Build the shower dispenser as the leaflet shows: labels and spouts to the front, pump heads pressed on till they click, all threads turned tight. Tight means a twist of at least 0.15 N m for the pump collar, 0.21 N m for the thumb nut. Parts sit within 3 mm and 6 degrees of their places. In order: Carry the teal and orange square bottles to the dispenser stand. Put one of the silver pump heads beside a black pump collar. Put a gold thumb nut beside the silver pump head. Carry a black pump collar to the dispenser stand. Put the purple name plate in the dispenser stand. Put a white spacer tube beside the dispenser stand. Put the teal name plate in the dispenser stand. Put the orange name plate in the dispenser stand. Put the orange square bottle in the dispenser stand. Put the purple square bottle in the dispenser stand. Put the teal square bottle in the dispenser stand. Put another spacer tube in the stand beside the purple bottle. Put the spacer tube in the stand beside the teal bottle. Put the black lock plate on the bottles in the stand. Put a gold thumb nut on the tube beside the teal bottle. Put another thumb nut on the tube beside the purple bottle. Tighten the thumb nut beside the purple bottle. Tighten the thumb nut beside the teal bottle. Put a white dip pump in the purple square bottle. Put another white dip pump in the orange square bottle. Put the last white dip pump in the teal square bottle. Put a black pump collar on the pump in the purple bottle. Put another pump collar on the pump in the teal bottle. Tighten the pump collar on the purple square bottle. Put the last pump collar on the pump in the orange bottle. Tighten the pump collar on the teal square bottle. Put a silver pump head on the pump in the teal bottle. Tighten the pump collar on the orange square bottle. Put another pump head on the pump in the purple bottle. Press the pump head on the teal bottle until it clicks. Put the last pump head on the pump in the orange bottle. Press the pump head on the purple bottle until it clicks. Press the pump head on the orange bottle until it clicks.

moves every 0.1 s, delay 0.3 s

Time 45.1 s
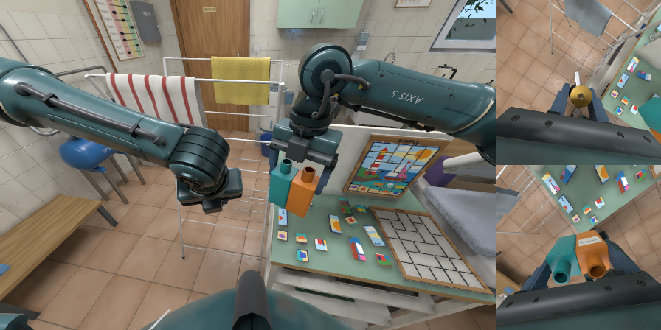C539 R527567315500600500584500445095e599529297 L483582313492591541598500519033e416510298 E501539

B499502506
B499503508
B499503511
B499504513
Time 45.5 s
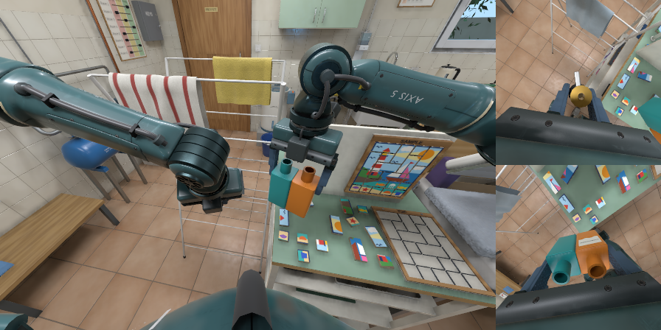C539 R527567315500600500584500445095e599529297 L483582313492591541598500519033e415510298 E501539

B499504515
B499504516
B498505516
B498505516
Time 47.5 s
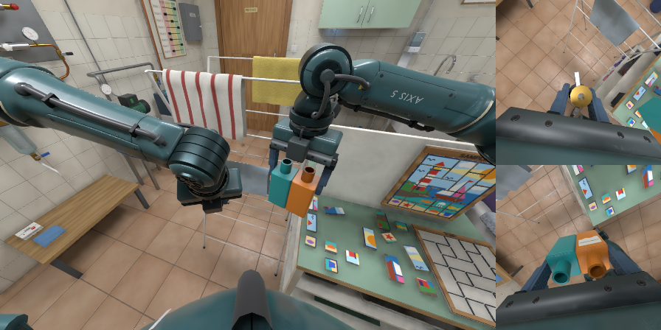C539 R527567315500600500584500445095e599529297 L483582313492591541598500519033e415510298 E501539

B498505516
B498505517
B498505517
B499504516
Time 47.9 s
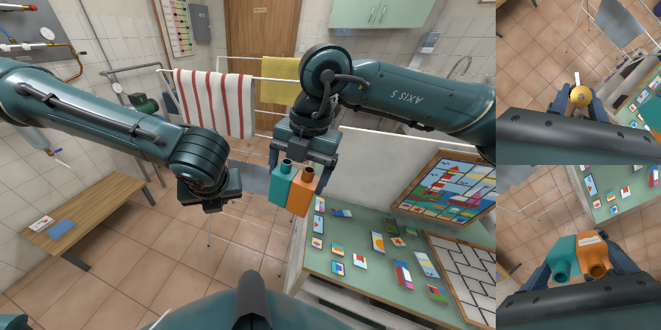C539 R527567315500600500584500445095e599529297 L483582313492591541598500519033e415510298 E501539

B499504515
B499504514
B499504513
B499503511
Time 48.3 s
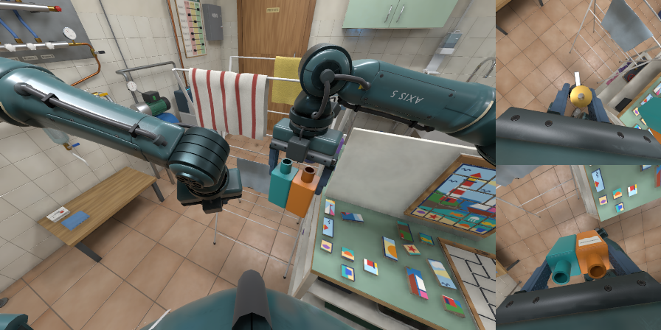C539 R527567315500600500584500445095e599529297 L483582313492591541598500519033e416510298 E501539

B499503509
B499502506
B500501503
hold
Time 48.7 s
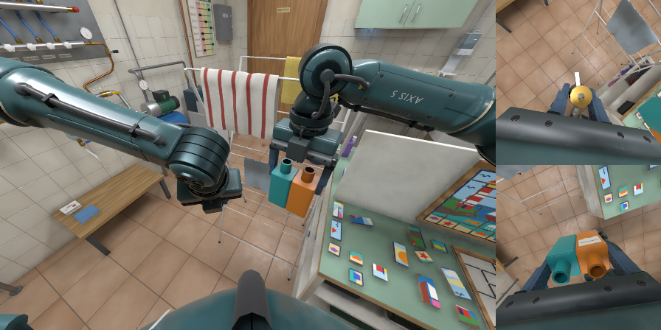C539 R527567315500600500584500445095e599529297 L483582313492591541598500519033e416510298 E501539

B500500502
B499501505
B499502508
B499503510
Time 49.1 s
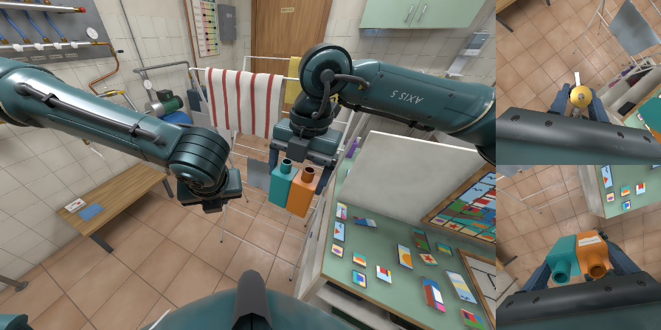C539 R527567315500600500584500445095e599529297 L483582313492591541598500519033e416510298 E501539

B499504511
B499504513
B499504515
B498505516
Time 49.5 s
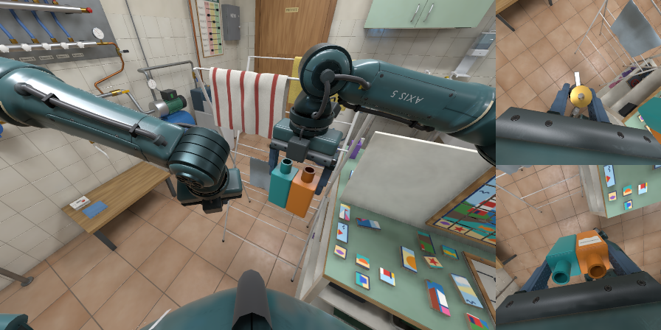C539 R527567315500600500584500445095e599529297 L483582313492591541598500519033e416510298 E501539

B498505516
B498505517
B499505517
B499504515
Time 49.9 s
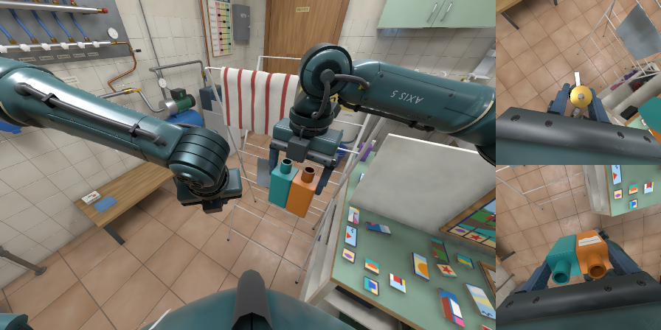C539 R527567315500600500584500445095e599529297 L483582313492591541598500519033e415510298 E501539

B499504514
B499504513
B499503511
B499502508
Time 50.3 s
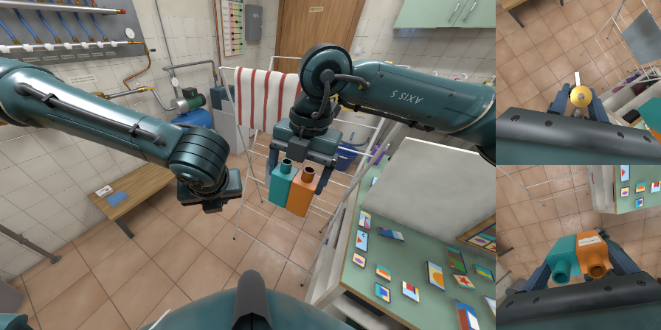C539 R527567315500600500584500445095e599529297 L483582313492591541598500519033e416510298 E501539

B499502506
hold
B500500501
B500500502
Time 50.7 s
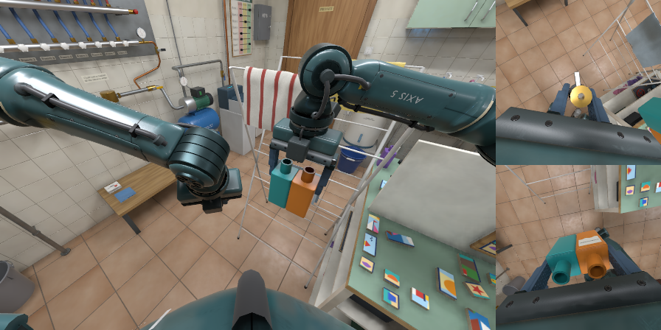C539 R527567315500600500584500445095e599529297 L483582313492591541598500519033e416510298 E501539

B500501505
B499502508
B499503510
B499504512
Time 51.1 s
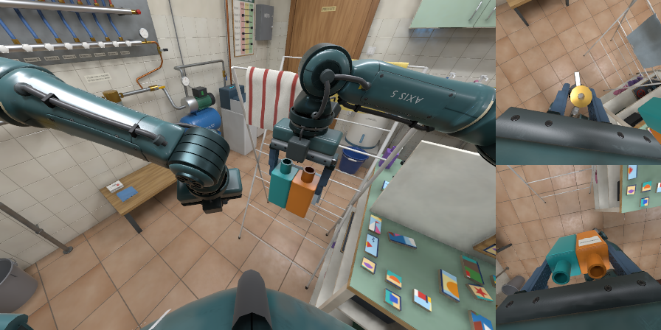C539 R527567315500600500584500445095e599529297 L483582313492591541598500519033e415510298 E501539

B499504514
B499505515
B499505516
B498505516
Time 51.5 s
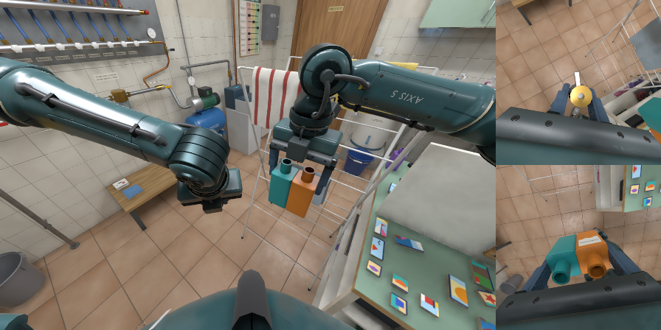C539 R527567315500600500584500445095e599529297 L483582313492591541598500519033e415510298 E501539

B498504516
B498504516
B499504516
B499504514
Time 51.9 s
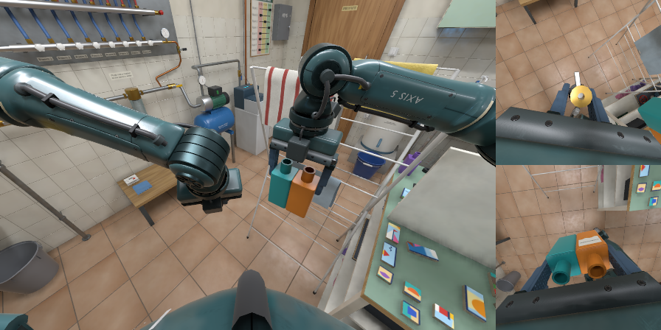C539 R527567315500600500584500445095e599529297 L483582313492591541598500519033e416510298 E501539

B499504512
B499503510
B499503508
B499502506
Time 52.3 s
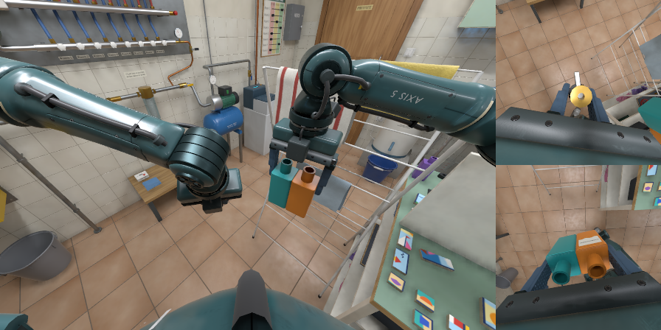C539 R527567315500600500584500445095e599529297 L483582313492591541598500519033e416510298 E501539

hold
B500500502
B500501505
B499503510
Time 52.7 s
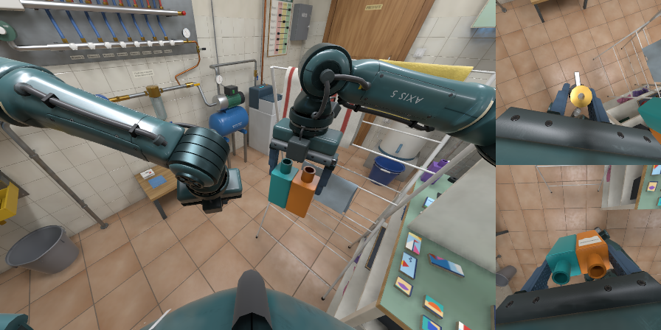C539 R527567315500600500584500445095e599529297 L483582313492591541598500519033e416510298 E501539

B499504513
L499500500501500499500 B499504513
B499503510
L501500500500500500500 B499502506
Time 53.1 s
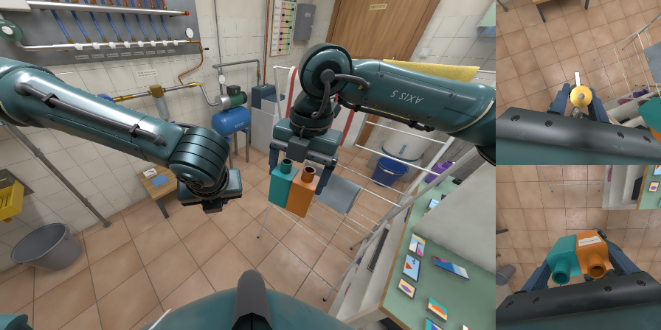C539 R527567315500600500584500445095e599529297 L483582313492591541598500519033e415510298 E501539

hold
B501500502
B503500505
B504501508
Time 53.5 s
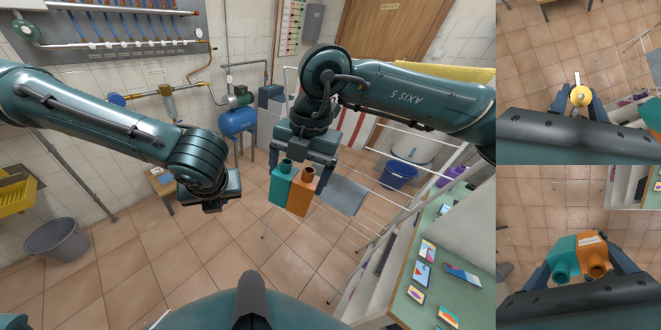C539 R527567315500600500584500445095e599529297 L483582314493591542598499519033e415510298 E501539

L499500500 B504501510
B504502512
B505502514
B506502516
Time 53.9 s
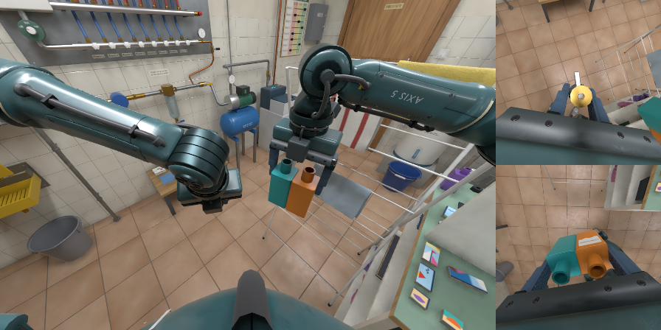C539 R527567315500600500584500445095e599529297 L483582313492591542598500519033e415510298 E501539

B506502516
B506502516
B506502516
B506502516
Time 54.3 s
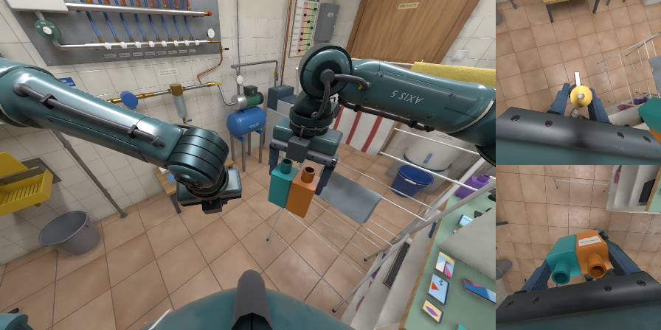C539 R527567315500600500584500445095e599529297 L483582313493591542598499519033e415510298 E501539

B506502516
B505502514
B504502512
B503501510
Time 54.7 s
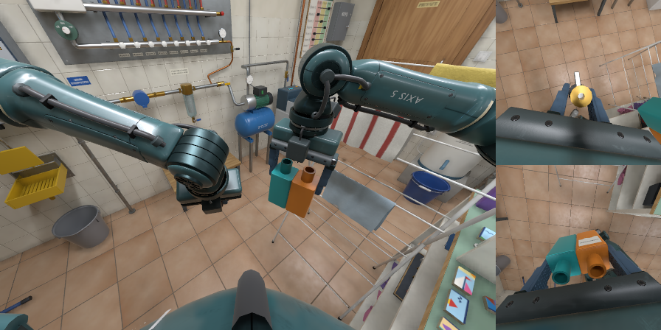C539 R527567315500600500584500445095e599529297 L483582313493591542598499519033e415510298 E501539

B503501508
B502500505
hold
B501500501
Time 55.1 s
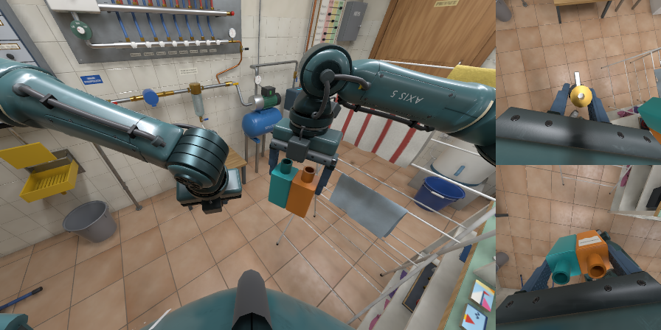C539 R527567315500600500584500445095e599529297 L483582313493591542598499519033e415510298 E501539

B501501503
B502501506
B503501508
B504501511
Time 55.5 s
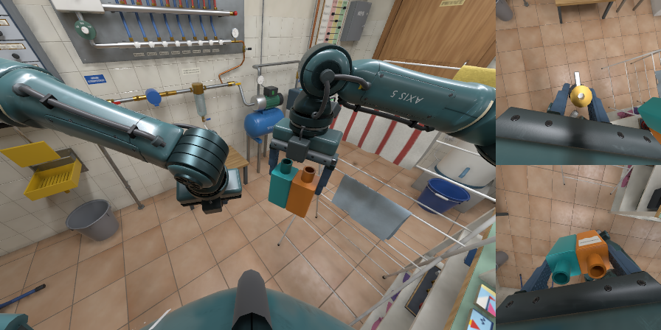C539 R527567315500600500584500445095e599529297 L483582313492591542598500519033e415510298 E501539

B505502513
B505502514
B506502515
B506502516
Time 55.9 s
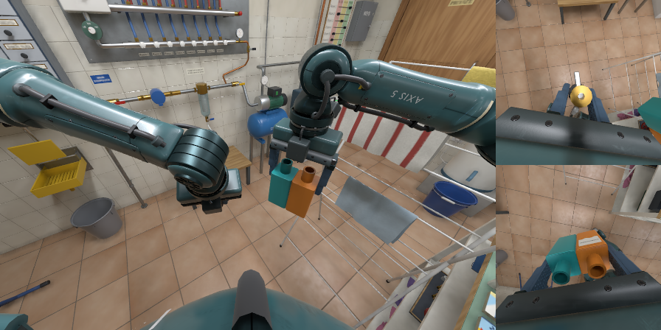C539 R527567315500600500584500445095e599529297 L483582313492591542598500519033e415510298 E501539

B506502517
B506502516
B506502516
B506502515
